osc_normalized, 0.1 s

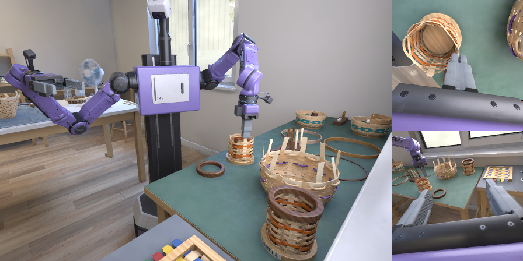R 414 -424 319, 67 73 -13, 74 -67 0, 94. L 572 168 129, 0 0 -100, 96 -26 0, 2. Base. Camera 1213 -299 400, -88 36 -31, 38 93 0

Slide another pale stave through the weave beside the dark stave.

[0.000, 0.000, 0.000, 0.000, 0.000, 0.000, -1.00, -0.002, 0.000, -0.026, 0.000, 0.000, 0.000, 1.00, 0.000, 0.000, 0.000]
